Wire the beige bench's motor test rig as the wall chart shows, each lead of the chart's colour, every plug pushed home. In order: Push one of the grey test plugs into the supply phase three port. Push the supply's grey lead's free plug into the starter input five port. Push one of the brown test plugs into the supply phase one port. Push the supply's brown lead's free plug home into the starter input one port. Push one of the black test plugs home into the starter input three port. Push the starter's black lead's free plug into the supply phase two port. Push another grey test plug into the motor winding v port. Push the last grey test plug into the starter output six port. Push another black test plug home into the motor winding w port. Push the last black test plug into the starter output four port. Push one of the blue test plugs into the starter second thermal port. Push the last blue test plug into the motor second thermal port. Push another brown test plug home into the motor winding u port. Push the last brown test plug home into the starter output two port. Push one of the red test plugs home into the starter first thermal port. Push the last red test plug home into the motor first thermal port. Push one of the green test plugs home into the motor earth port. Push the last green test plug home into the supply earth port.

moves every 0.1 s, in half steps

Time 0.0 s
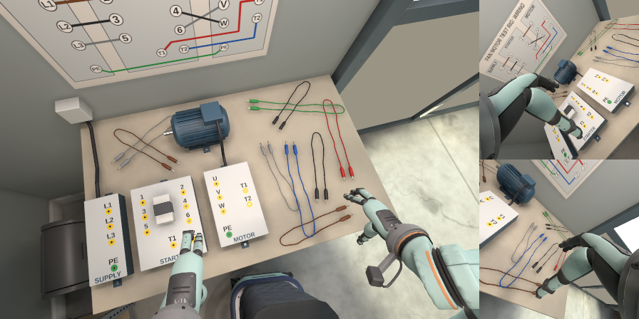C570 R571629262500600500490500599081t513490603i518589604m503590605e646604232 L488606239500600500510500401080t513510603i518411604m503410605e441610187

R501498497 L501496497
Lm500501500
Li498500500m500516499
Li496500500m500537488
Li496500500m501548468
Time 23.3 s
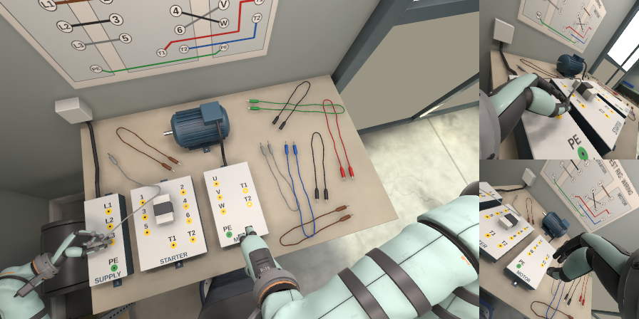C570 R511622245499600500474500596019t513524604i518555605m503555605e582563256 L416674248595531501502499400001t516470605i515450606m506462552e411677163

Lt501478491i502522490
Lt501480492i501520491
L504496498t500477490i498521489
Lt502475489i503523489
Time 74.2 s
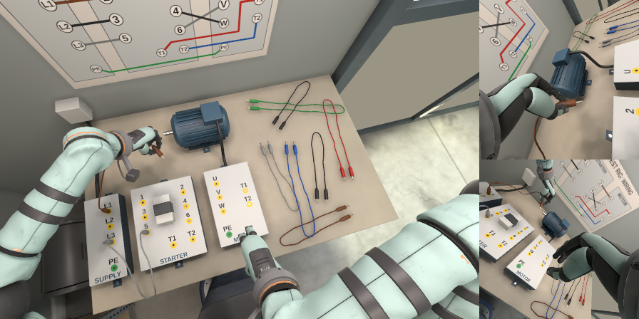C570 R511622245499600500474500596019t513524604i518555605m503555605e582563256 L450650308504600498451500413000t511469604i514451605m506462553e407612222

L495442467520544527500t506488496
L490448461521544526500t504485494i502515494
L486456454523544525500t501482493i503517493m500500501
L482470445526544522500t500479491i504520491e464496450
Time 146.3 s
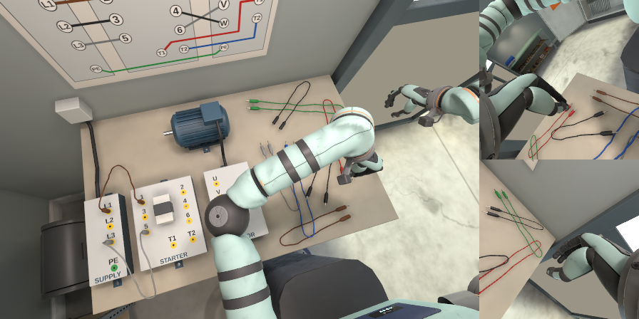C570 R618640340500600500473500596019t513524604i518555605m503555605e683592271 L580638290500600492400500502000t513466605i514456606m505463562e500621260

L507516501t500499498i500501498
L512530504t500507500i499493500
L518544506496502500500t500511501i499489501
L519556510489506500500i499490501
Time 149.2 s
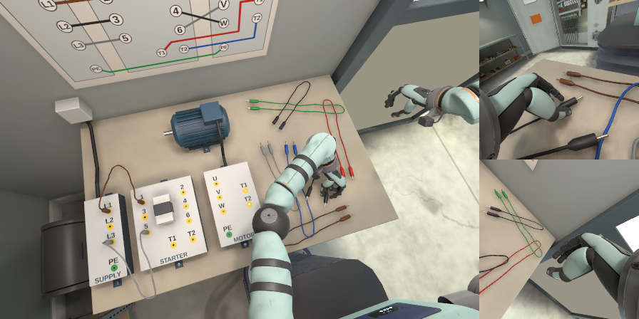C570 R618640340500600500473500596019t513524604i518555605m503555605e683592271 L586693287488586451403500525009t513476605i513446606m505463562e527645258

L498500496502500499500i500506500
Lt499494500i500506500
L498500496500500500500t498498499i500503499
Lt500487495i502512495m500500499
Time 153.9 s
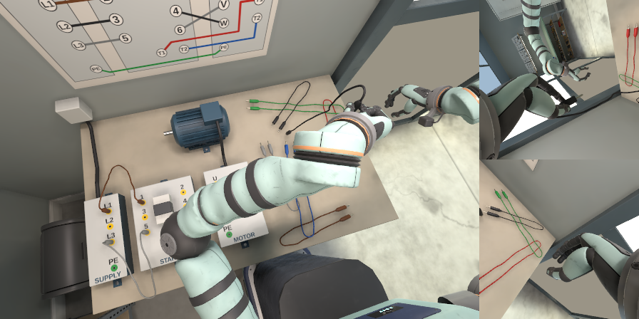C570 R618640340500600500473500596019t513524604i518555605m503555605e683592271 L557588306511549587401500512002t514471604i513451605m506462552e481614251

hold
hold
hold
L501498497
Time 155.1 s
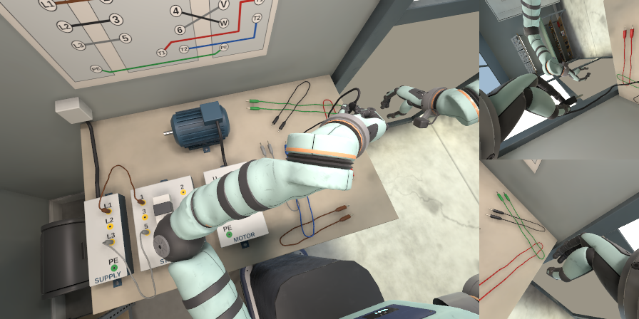C570 R612640338499600500473500596019t513524604i518555605m503555605e678592270 L552588305511549587401500512002t514471604i513451605m506462552e476614250

B501549500
B502556500
B502556500
B501551500
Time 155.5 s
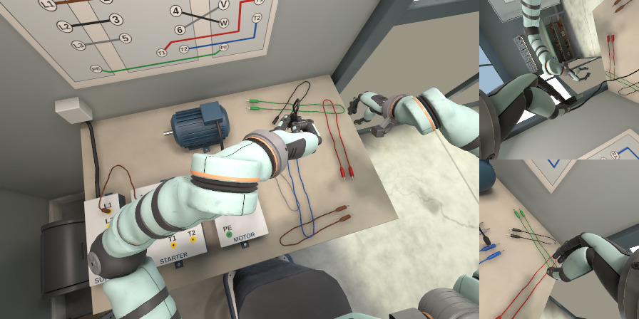C570 R585639332500600500473500596019t513524604i518555605m503555605e656592265 L525588298511548587401501512002t514471604i513451605m506462552e453614244

B501543501
B501531501
B501515500
hold
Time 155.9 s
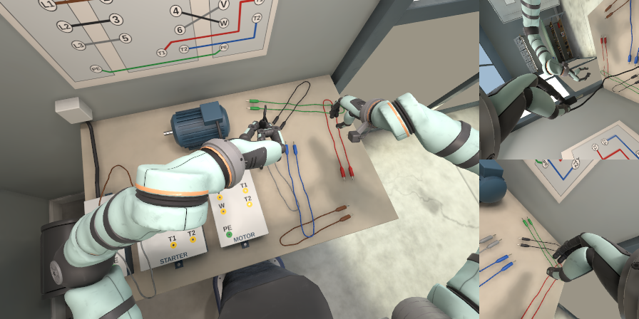C570 R575639329500600500473500596019t513524604i518555605m503555605e642592261 L514588295511548587401501512002t514471604i513451605m506462552e440614241

hold
hold
hold
hold
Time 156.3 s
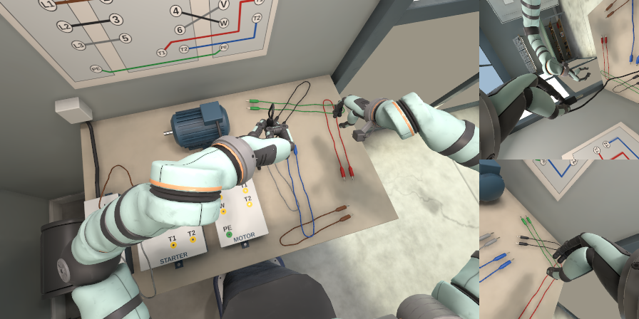C570 R577640330500600500473500596019t513524604i518555605m503555605e642592261 L517588296511549587401500512002t514471604i513451605m506462552e440614241

hold
hold
hold
hold
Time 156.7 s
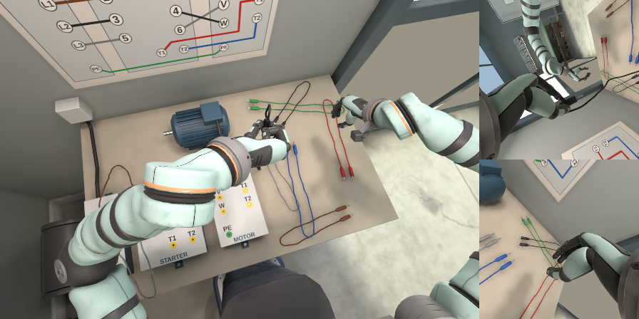C570 R576640330500600500473500596019t513524604i518555605m503555605e642592261 L516588296511549587401500512002t514471604i513451605m506462552e440614241

hold
L493496494
L475496486
L456496477
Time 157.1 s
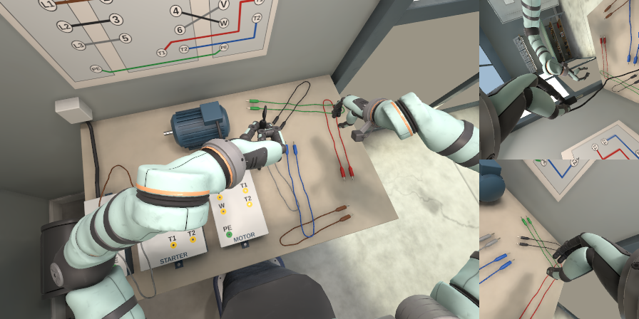C570 R577640330500600500473500596019t513524604i518555605m503555605e642592261 L513588294511549587401500512002t514471604i513451605m506462552e439614240

L437496467500498500500
L423496460t502486495i503515494
L410494455500498500500t502483493i503518492
L402494451500496500500t502480492i504520491e440518438
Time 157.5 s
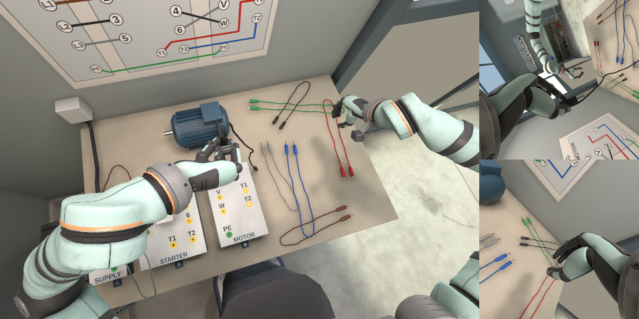C570 R576640329500600500473500596019t513524604i518555605m503555605e642592261 L495587286509548587401501510001t514470604i519452606m506462552e426616230

L400496450500496500500t502477490i502523488e445520434
L399498453t505475489i499526486e446520427
L399500453498496501500t507473487i503528484e452520425
L399504453i505527485e458524424
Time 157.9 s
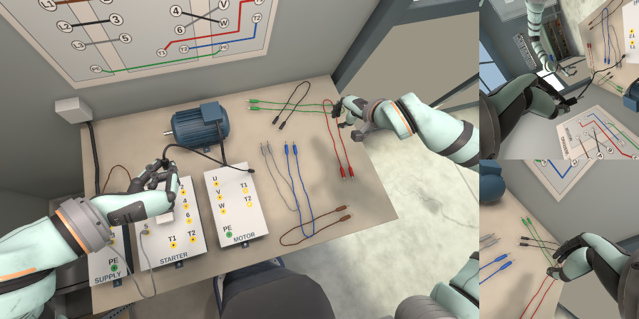C570 R576639329500600500473500596019t513524604i518555605m503555605e642592261 L472588275507548587400501508001t513470604i514452605m506462552e414621214

L399512455500496500500t506472486e467528425
L399522459501496502500e475536428
L406538465499496503500e482548436
L415558472498494501500
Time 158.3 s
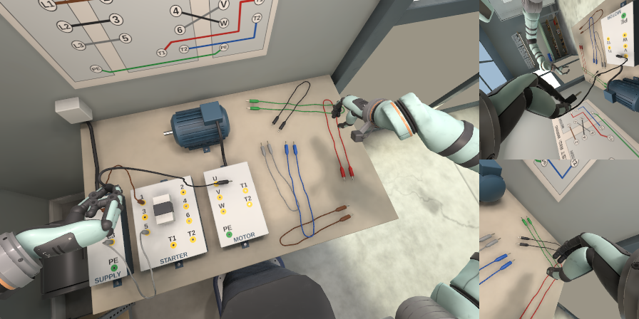C570 R576640329500600500473500596019t513524604i518555605m503555605e642592261 L451595267505548588400500505000t517470604i513452605m506462552e408629197

L432578482
L452592487498496501500t500473487
L468602491498496501500
L482606492498496501500e531596470
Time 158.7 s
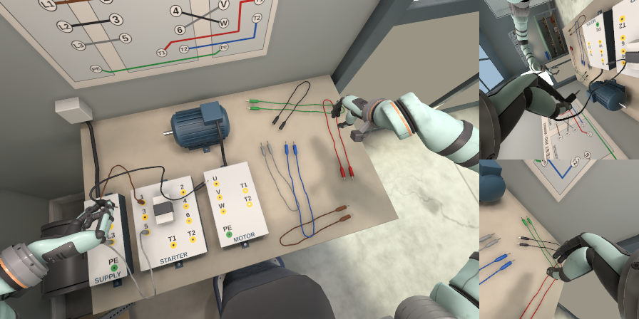C570 R576639329500600500473500596019t513524604i518555605m503555605e642592261 L441616265502548588400501502000t518469604i513452605m506462552e410648187

L491608495498496501500
L495608498501496502500t498474487
L497608497501496502500
L498606496498496501500e558576472
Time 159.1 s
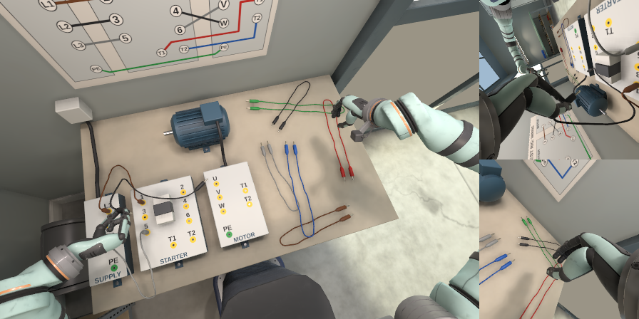C570 R576639329500600500473500596019t513524604i518555605m503555605e642592261 L439641265500548588400500499000t518470604i513452605m506462552e421668180

L501602497e560568478
L501594497e558558478
L501580497t497474487
L502566499
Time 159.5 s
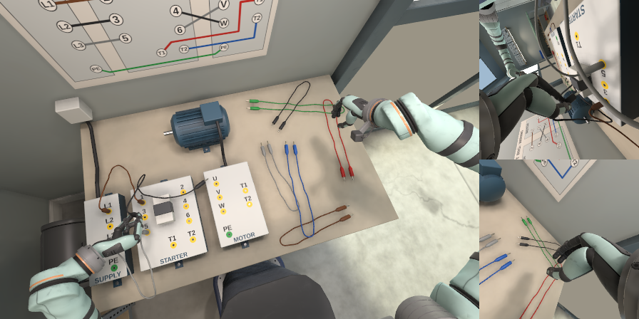C570 R576639329500600500473500596019t513524604i518555605m503555605e642592261 L439661264499548588400500499000t517470604i513452605m506462552e434681174

L502554499t496477490i505525487
L499540498t497479491i505523488
L499520498t496487495i503516493
L501504497t499486495i502514495
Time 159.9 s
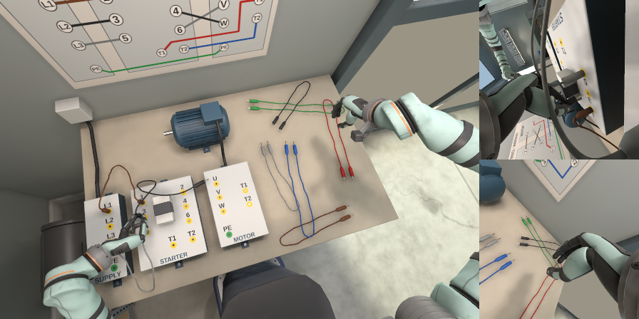C570 R576639329500600500473500596019t513524604i518555605m503555605e642592261 L440669265499548588400500499002t513471604i513452605m506462552e439685172

L501498497
hold
hold
hold
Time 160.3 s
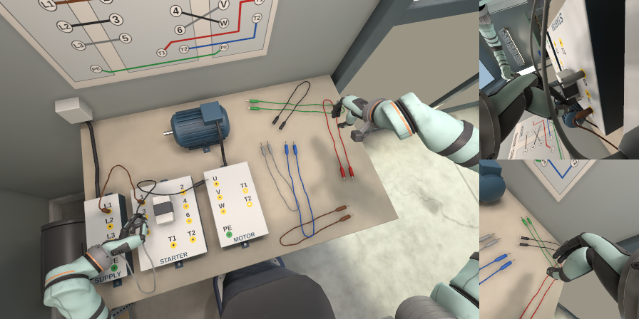C570 R576640329500600500473500596019t513524604i518555605m503555605e642592261 L440669264499548587400500499002t512471604i513451606m506462552e439685172

hold
L500496500
hold
hold
